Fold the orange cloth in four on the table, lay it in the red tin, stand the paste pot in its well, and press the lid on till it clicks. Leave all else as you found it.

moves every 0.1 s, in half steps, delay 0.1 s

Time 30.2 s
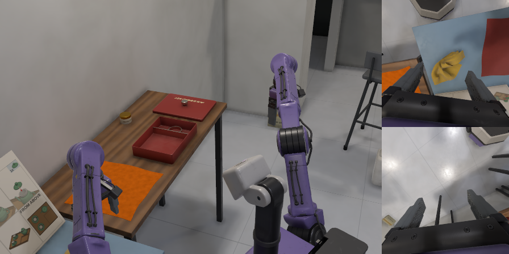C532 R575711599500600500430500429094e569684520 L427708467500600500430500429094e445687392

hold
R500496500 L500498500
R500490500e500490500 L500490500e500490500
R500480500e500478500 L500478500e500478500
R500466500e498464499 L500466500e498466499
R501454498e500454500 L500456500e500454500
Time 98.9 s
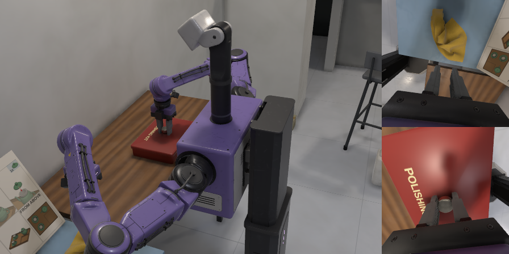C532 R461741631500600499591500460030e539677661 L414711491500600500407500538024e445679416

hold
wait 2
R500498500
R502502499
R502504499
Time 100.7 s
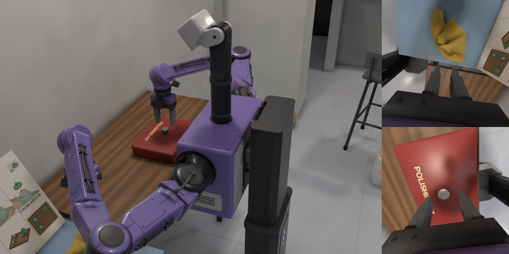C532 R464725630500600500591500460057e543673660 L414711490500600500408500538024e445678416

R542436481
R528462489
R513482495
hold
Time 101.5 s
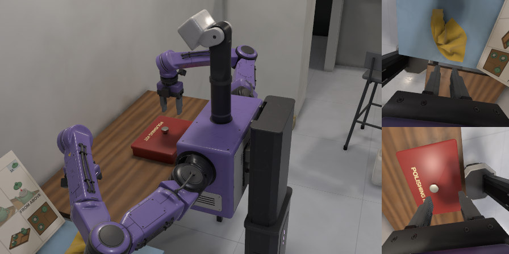C532 R471714627500600500591500460057e547673659 L414710490500600500408500538024e445678416

hold
hold
hold
hold
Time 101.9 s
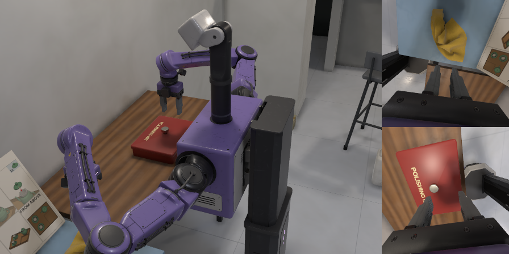C532 R471714627500600500591500460057e547673659 L414710490500600500408500538024e445678416

hold
hold
hold
hold
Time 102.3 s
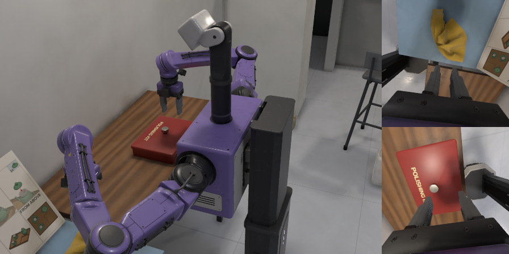C532 R471714627500600500591500460057e547673659 L414710490500600500408500538024e445678416

done
